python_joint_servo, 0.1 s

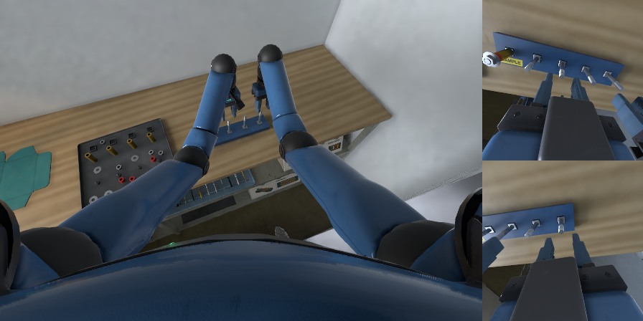R joints -11 49 58 0 -107 -13, 680 -103 136, 0 0 -100, 40 -92 0, 39. L joints -17 43 69 0 -111 40, 640 44 134, 1 0 -100, 39 -92 0, 39. Torso joints 649. Base. Camera 94 -1 756, 47 -1 -88, -2 -100 0
right.servo_j([-0.185, 0.850, 1.017, 0.001, -1.869, -0.222])
right.gripper.move(0.039)
left.servo_j([-0.299, 0.755, 1.196, -0.001, -1.942, 0.704])
left.gripper.move(0.039)
torso.move(0.649)
base.move(0.000, 0.000, 0.000)

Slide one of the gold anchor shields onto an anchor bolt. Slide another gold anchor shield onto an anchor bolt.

right.servo_j([-0.175, 0.803, 1.125, 0.001, -1.929, -0.084])
left.servo_j([-0.292, 0.790, 1.147, 0.002, -1.937, 0.550])
